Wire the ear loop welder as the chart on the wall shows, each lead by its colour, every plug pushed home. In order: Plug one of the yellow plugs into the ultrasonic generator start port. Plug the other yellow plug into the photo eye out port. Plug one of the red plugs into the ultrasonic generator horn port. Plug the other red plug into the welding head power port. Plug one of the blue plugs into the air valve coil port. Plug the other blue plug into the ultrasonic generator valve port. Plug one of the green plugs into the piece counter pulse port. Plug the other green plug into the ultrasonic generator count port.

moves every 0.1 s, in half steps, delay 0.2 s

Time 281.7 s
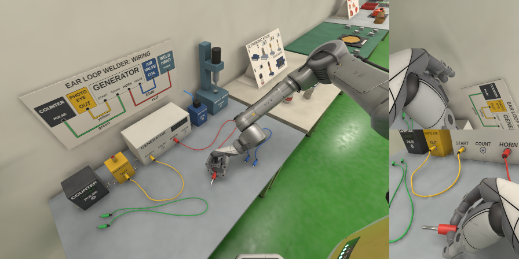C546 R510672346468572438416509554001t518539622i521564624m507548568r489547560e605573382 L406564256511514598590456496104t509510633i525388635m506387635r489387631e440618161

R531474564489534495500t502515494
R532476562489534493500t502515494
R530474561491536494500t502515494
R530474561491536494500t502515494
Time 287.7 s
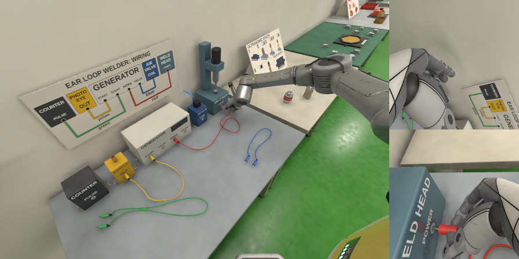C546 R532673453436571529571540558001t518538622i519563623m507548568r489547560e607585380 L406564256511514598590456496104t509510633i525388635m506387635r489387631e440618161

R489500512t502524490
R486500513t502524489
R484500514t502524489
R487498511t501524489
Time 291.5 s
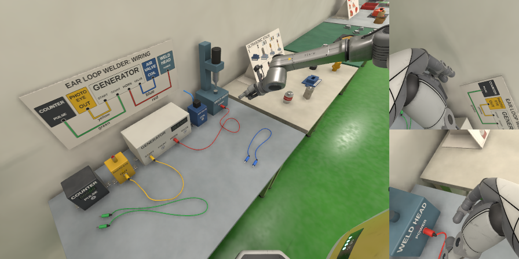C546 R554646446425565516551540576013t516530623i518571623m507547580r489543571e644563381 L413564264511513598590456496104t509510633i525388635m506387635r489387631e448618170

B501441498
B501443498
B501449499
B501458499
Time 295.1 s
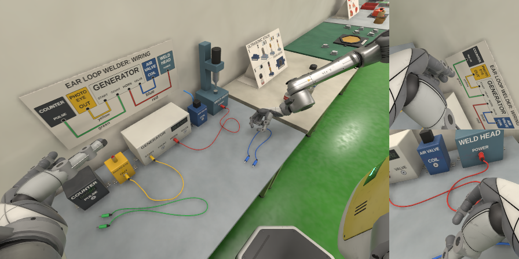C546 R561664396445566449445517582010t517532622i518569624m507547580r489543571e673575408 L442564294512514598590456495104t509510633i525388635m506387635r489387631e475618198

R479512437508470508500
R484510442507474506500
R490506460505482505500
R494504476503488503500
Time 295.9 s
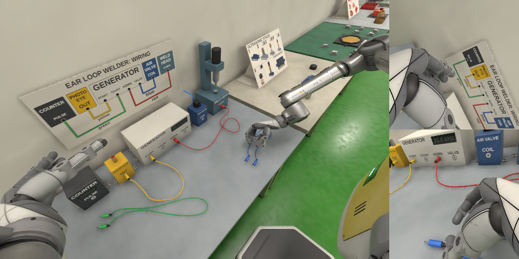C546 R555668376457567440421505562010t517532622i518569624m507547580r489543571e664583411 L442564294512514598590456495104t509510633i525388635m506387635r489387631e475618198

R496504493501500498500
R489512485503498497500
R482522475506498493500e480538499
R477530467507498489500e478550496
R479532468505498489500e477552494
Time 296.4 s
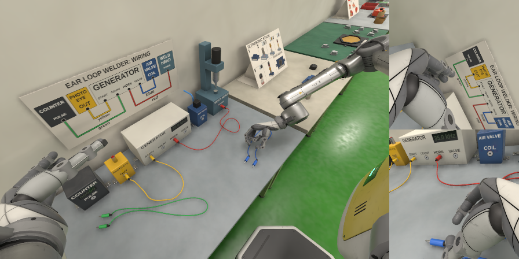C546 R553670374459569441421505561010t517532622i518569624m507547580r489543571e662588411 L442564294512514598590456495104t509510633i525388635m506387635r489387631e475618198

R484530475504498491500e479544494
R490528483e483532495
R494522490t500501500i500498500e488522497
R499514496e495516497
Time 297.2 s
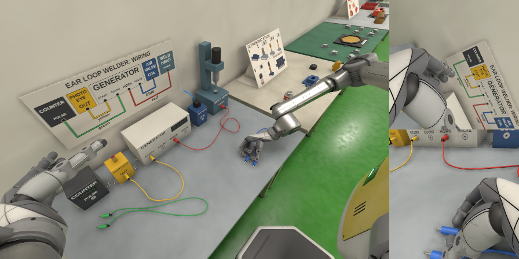C546 R549681367465574442421509560007t517534622i518567624m507547580r489543571e657599409 L442564294512514598590456495104t509510633i525388635m506387635r489387631e475618198

R490504508506500508500t501511497i502489495m500500496r500500497
R495504505505502505500t501513496i502488494r500500497
Rt499498501i499504502m500500502r500500502
Rt499497502i499505503m500500502r500500503
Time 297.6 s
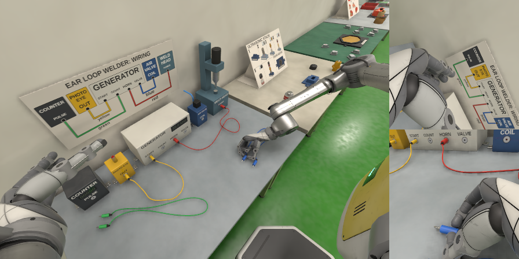C546 R546681369463574444420505560000t518539621i519561621m507547578r489543570e656601408 L442564294512514598590456495104t509510633i525388635m506387635r489387631e475618198

Rt499499501i499502502m500500503
Rt500506498i501494498m500500499r500501498
Rt501512495i502488494m500500496r500500497
Rt501514495i503486493r500500497
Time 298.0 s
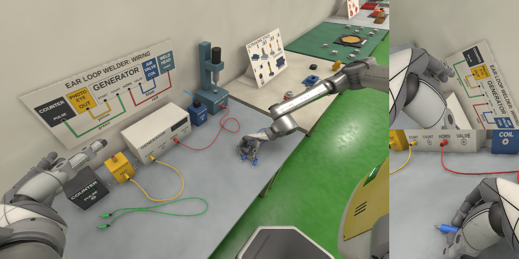C546 R545682370462575446421504561003t517537622i518565624m507547579r489543571e657602408 L442564294512514598590456495104t509510633i525388635m506387635r489387631e475618198

R502498499t501509497i502491496m500500497r500500497
Rt501510497i502491496m500500497r500500497
Rt501508497i501492496m500500497r500500497
Rt500505499i500495498m500500497r500501497
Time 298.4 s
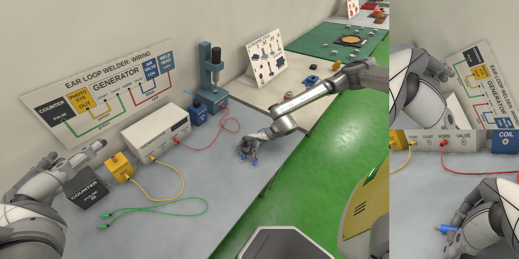C546 R545682370462575446421504561000t518540621i520562623m507547575r489544567e657602408 L442564294512514598590456495104t509510633i525388635m506387635r489387631e475618198

Rt500505499m500500497r500501497
Rt500505499m500500497r500501497
Rt500506498m500501497
R502492499
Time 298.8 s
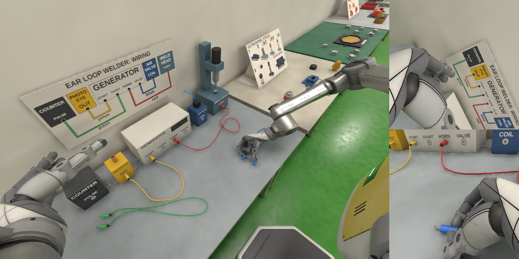C546 R545682370462575445421504561000t518539622i519562623m507547571r489545563e657602408 L442564294512514598590456495104t509510633i525388635m506387635r489387631e475618198

R502486501t500506498m500501499r500501499
R499478504500504500500
R496470507496508499500
R492468514494516498500
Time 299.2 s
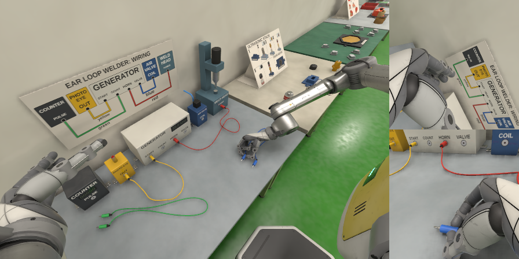C546 R545680370461575446421504561000t518539622i519562623m507548568r489546561e658601408 L442564294512514598590456495104t509510633i525388635m506387635r489387631e475618198

R486470521490524497500
R485474525488530497500t500507498i501493497r500501499
R482476530489534495500t501508497i502492496
R482476530487534495500t501509497i502490496
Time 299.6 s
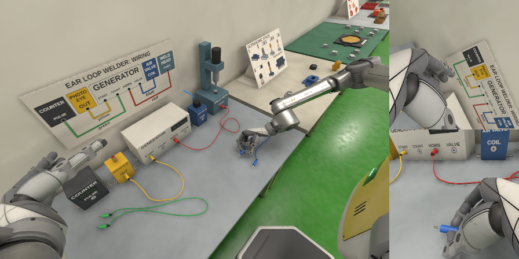C546 R543674373456573447429508570000t518539622i519562623m507548568r489546561e660602407 L442564294512514598590456495104t509510633i525388635m506387635r489387631e475618198

R480476530487534495500t501511496i502489495
R480476530488536497500t501512496i502488494
R480478530488536497500t501514495i502487493
R480476530489536495500t501513495
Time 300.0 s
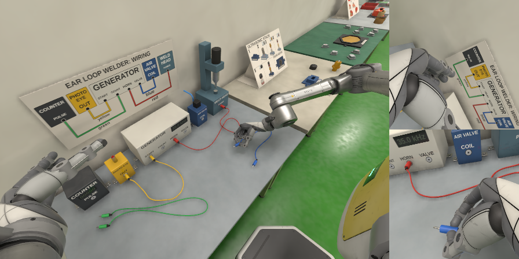C546 R537668381445569453452520585000t518540622i519561623m507548568r489547560e660609404 L442564294512514598590456495104t509510633i525388635m506387635r489387631e475618198

R480476530489536495500t501514495i502486493
R480478530489536495500t502514495
R479482532489536495500t502514495
R477490531493536496500t502514494
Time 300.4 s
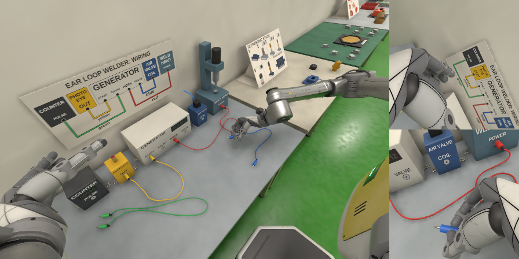C546 R533663388437568462474528592000t518540622i519561623m507548568r489547560e656612403 L442564294512514598590456495104t509510633i525388635m506387635r489387631e475618198

R475498531494536498500t501514494
R475504533496536499500t501514494
R477506533496538499500t501514495
R475508533496538499500t501514495
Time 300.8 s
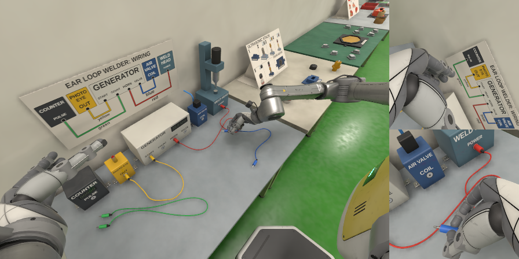C546 R528661395430567475501536593000t518540622i519561623m507548568r489547560e648618402 L442564294512514598590456495104t509510633i525388635m506387635r489387631e475618198

R474510535498538499500t501514494
R474510535498538499500t501514494
R475510533499538498500t501514494
R473510534499538498500t501514494e431506495
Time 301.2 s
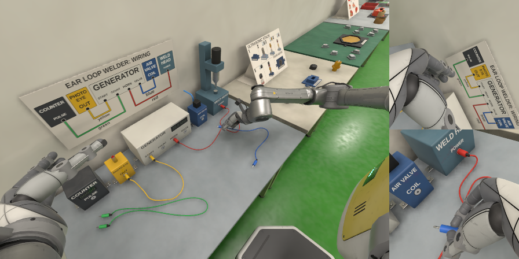C546 R522663404426567493527539588000t518540622i519561623m507548568r489547560e637624400 L442564294512514598590456495104t509510633i525388635m506387635r489387631e475618198

R471512534498536499500t501514494e431488505
R468516535498532499500t501514494e431476511
R470520536499528498500t501514494e432468514
R471522534499522498500t501514494e437470511
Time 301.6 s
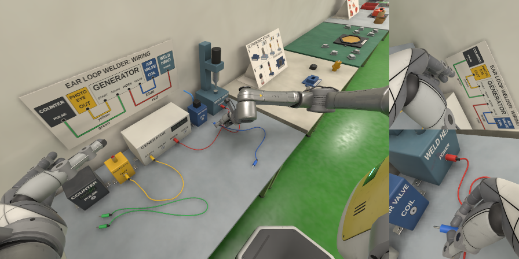C546 R515666412427568512551540576000t518540622i519561623m507548568r489547560e624625398 L442564294512514598590456495104t509510633i525388635m506387635r489387631e475618198

R474520530499516498500t501514494e447474505
R482516520498510499500t501514494e460480502
R491508512500506500500t501514494e475486502
R498502506t501514494e485494500
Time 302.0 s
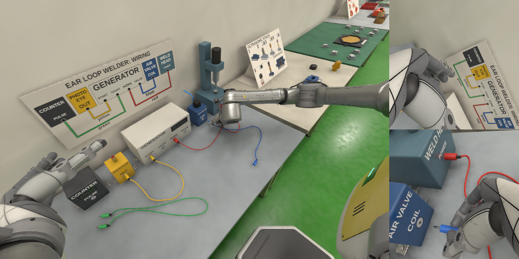C546 R508671420432569524563541566000t518540622i519561623m507548568r489547560e611619400 L441564294512514598590456495104t509510633i525388635m506387635r489387631e475618198

R499498502t501514494
R502498501t501514494
Rt501514494
Rt501514494
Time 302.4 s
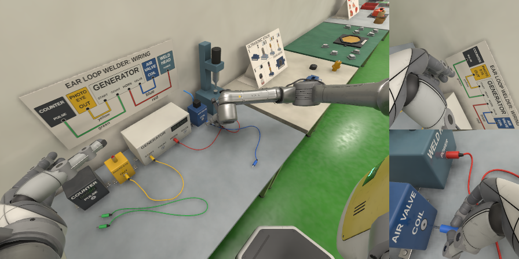C546 R507673422432569525565540564000t518540622i519561623m507548568r489547560e608617401 L442564294512514598590456495104t509510633i525388635m506387635r489387631e475618198

Rt501514494
Rt501514494
R504498501t501514494
Rt501514494
Rt501514494
Rt501514494
Rt501514494
R499498502t501514494
R497498505t501514494e489490503
R494498509t501514494e484482506
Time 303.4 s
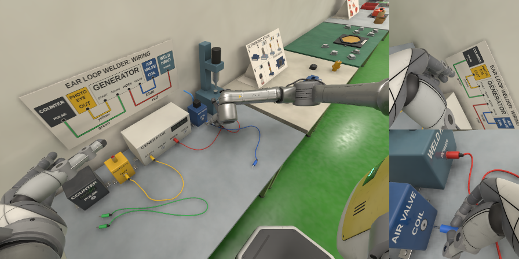C546 R507673422432569525565540564000t518540622i519561623m507548568r489547560e608617401 L442564294512514598590456495104t509510633i525388635m506387635r489387631e475618198

R491498510t501514494e482482506
R491496512t501514494e482482506
R493498513t501514494e482482506
R495496511t501514494e484484504
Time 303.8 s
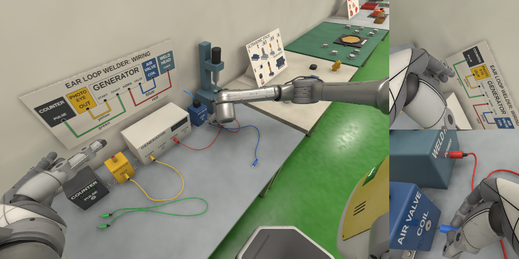C546 R504673424432569525565540564000t518540622i519561623m507548568r489547560e605613402 L442564294512514598590456495104t509510633i525388635m506387635r489387631e475618198

R496498507t501514494e487486503
Rt501514495e489488503
Rt501514495
R499498502t501514495
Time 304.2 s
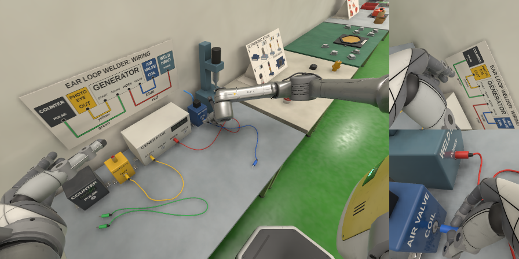C546 R503673426432569525565540564000t518540622i519561623m507548568r489547560e603610403 L442564294512514598590456495104t509510633i525388635m506387635r489387631e475618198

Rt501514494
Rt501514494
Rt502519491i504481489
Rt502521491i504480488
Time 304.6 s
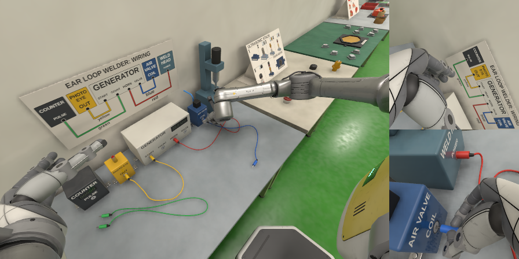C546 R503673426432569525565540564000t518540622i519561623m507548568r489547560e603610404 L442564294512514598590456495104t509510633i525388635m506387635r489387631e475618198

Rt502521490i504479487
R499498504t502521490e492492500
R496498507t502521490i504479487e487486503
R494498509t502521490e485484502
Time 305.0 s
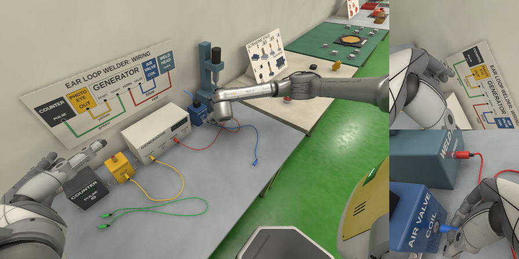C546 R503673426432569525565540564000t518541622i520561624m507548568r489547560e603610404 L442564294512514598590456495104t509510633i525388635m506387635r489387631e475618198

R494498509t502521490e485490500
R493498513t502521490e486494498
R490498514t502521490
R488496513t502522490
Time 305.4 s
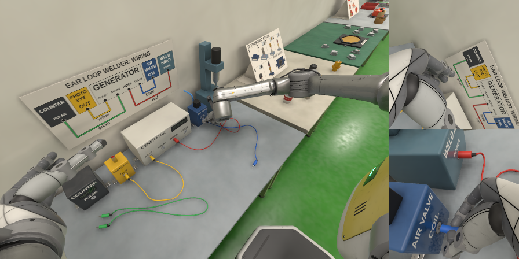C546 R502673427432569525565540564000t518540622i519561623m507548568r489547560e601607404 L442564293512514598590456495104t509510633i525388635m506387635r489387631e475618198

R491498512t502522490
Rt502522490
Rt502522490
Rt502522490
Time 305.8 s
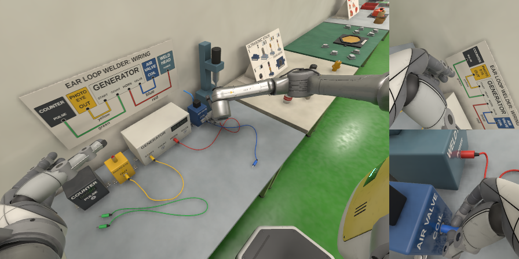C546 R501673428432569525565540564000t518540622i519561623m507548568r489547560e600606404 L442564293512514598590456495104t509510633i525388635m506387635r489387631e475618198

Rt502522490
R497498505t501511496i502489495
R499498502t500500501i500499500
R502498501t500499500i500501500
hold
Rt500499499i500501499
R503494497i500501500
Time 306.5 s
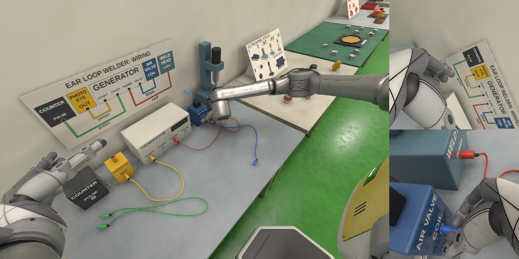C546 R501673428432569525565540564001t518538622i519562623m507548568r489547560e600606404 L442564294512514598590456495104t509510633i525388635m506387635r489387631e475618198

R508490494t499495500i499505500m500500501r500500501
R511484490i499506500m500499506r500498505
R517474484i499505500r500499505
R524464477i500502501m500500507r500499506
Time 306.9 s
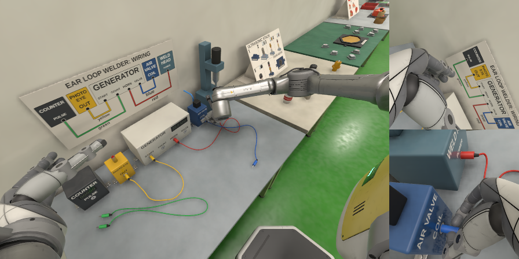C546 R501672427432569525565540564004t517537621i519565623m507548568r489547560e601606405 L441564294512514598590456495104t509510633i525388635m506387635r489387631e475618198

R530460473500496500500m499500506r500499506
R535460468500492500500m499500505
R540468465500484500500r500499503
R542480463502476501500r500499502
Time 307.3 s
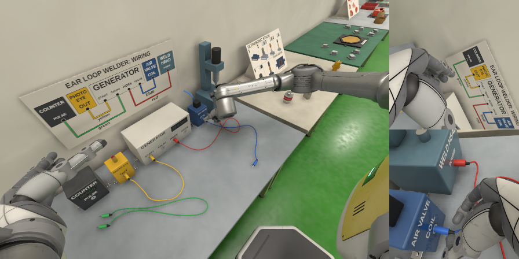C546 R506665423432569525564540565009t517533622i518570624m507547577r489545568e606603407 L442564294512514598590456495104t509510633i525388635m506387635r489387631e475618198

R544490466502470501500m500500501
R544496466502464501500
R544500466502462501500
R544498466502462501500
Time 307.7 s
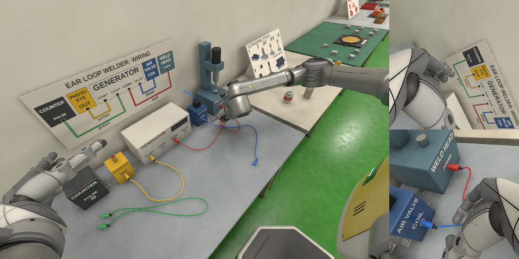C546 R516660414428568512550539577009t517533622i518570624m506547580r489543571e620598412 L442564294512514598590456495104t509510633i525388635m506387635r489387631e475618198

R544498466502462501500
R542500465503462503500
R542498465503464503500
R542498465502464501500
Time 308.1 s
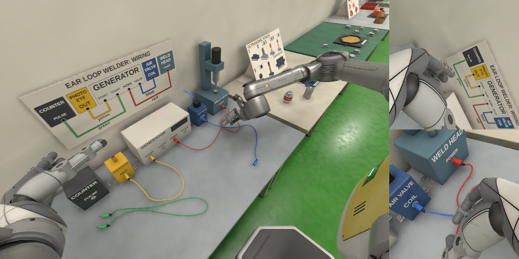C546 R524660407427568495529538588009t517533622i518570624m506547580r489543571e631595414 L442564294512514598590456495104t509510633i525388635m506387635r489387631e475619198

R541500467502462501500
R541502467503462503500
R542504465505464505500
R542506465509466506500
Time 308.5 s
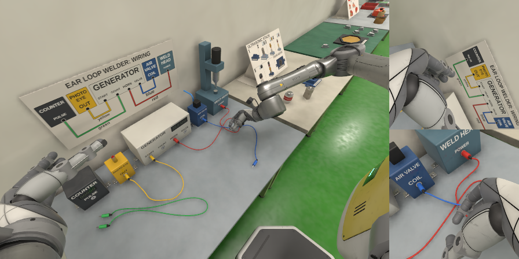C546 R532660398430568477503535593009t517533622i518570624m506547580r489543571e643590414 L442564294512514598590456495104t509510633i525388635m506387635r489387631e475619198

R542510465511466507500
R540512465510466509500
R540512465510466509500e549502486
R541512463510466509500e553516479
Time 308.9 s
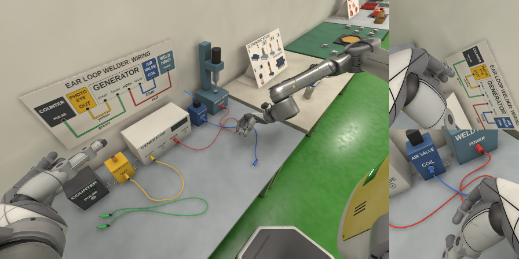C546 R541662390436567463477529593009t517533622i518570624m506547580r489543571e654586413 L442564294512514598590456495104t509510633i525388635m506387635r489387631e475618198

R540512465510466511500e555516477
R540512465512466511500e549510480
R540512465512466509500e540506481
R538512464510466509500e535504484
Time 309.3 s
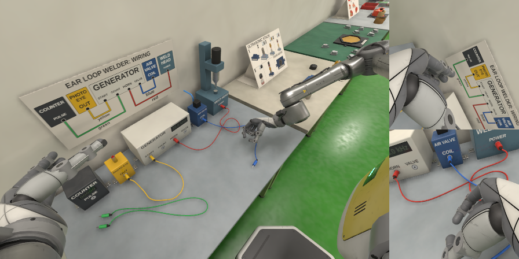C546 R550665382442566452451519585009t517533622i518570624m506547580r489543571e665588409 L442564294512514598590456495104t509510633i525388635m506387635r489387631e475618198

R537510468510468509500e523496490
R534508472508472508500e514490495
R527508476506478508500
R519506482505486505500
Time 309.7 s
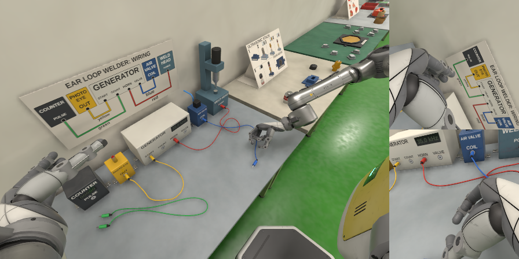C546 R559668374451568445430508571009t517533622i518570624m506547580r489543571e673589406 L442564294512514598590456495104t509510633i525388635m506387635r489387631e475618198

R511502490501492502500
hold
R501500498500498500500
R501498498
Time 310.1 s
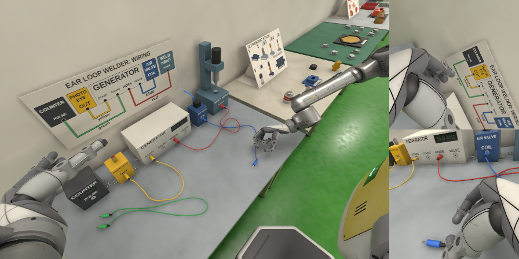C546 R563669370455568442422502563009t517533622i518570624m506547580r489543571e675588405 L442564294512514598590456495104t509510633i525388635m506387635r489387631e475618198

hold
R499502496
R494508490502500499500
R487516480505500495500e488534497
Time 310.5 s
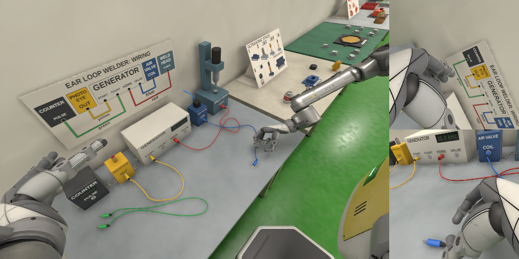C546 R563669370456568441422502562009t517533622i518570624m506547580r489543571e674587405 L442564294512514598590456495104t509510633i525388635m506387635r489387631e475618198

R479524470508498492500e486554492
R476530465508498492500e485566486
R479532468506500493500e490564483
R485528478505500495500e490554483
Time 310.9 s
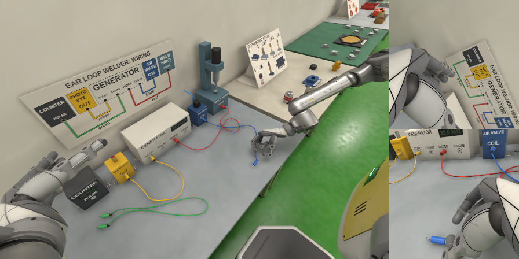C546 R560673366458571444421503561009t517533622i518570624m506547580r489543571e672594405 L442564294512514598590456495104t509510633i525388635m506387635r489387631e475618198

R493524486e495538486
R498518493t500503501i500496500e499526489
R499512498500500500500t500503500i500496499e501520490
R501506498t500501500i500498499
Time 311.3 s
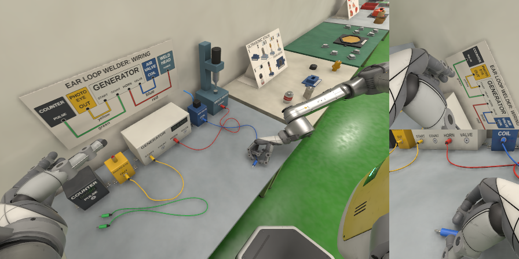C546 R557680361462575446421504561009t517533622i518570624m506547580r489543571e671606401 L442564294512514598590456495104t509510633i525388635m506387635r489387631e475618198

Rt500501500i500499500
R501502498
Ri500499500
Rt500503500i500497500
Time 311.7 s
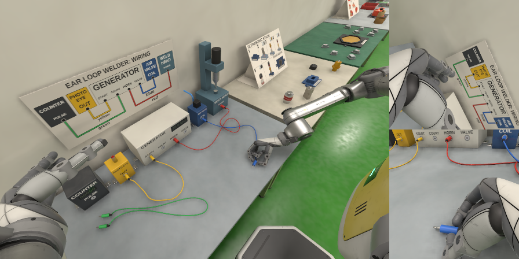C546 R556681361462575446421503561005t517536622i518567624m506547580r489543571e671608400 L442564294512514598590456495104t509510633i525388635m506387635r489387631e475618198

Rt501505500i501495500
Rt501505500i501495500
Rt501505500i501494500
Rt500503499i500496498
Rt501509496i501490495m500500498r500501498
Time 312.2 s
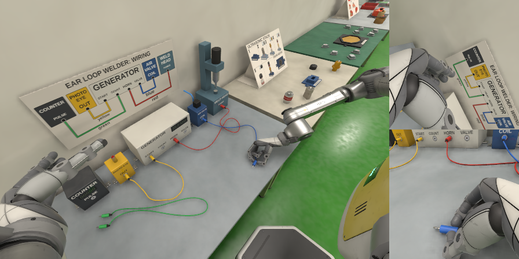C546 R556681361462575447421503561000t518540623i519564624m506547580r489543571e671608399 L442564294512514598590456495104t509510633i525388635m506387635r489387631e475618198

Rt502515494i503485492m500500496r500500497
Rt502516494i503484492r500500497
Rt502516493m500500497r500500497
Rt502516493m500500497r500500497
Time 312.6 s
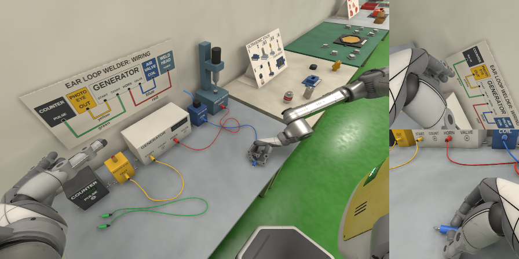C546 R556681361462575447421503561000t518540622i520561624m506547578r489544569e671608399 L442564294512514598590456495104t509510633i525388635m506387635r489387631e475618198

R503502497t502516493m500500497r500500497
Rt502516493m500500497r500500497
Rt502516493m501500497r500501497
R502498499t502516493m501500497r500501497
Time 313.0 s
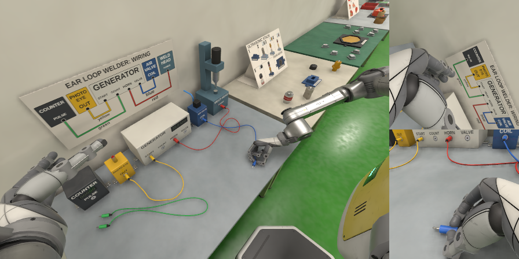C546 R556681361462575446421503561000t518541623i521561624m506547574r489544566e671608400 L442564294512514598590456495104t509510633i525388635m506387635r489387631e475618198

R502492499t502516493m500500497r500501497
R500484500498502499500t502516493m500501498r500501497
R495474503498506499500t501514494i501487493m500501498r500501497
R484468506496514499500t501509497i500491496m500501498r500501498
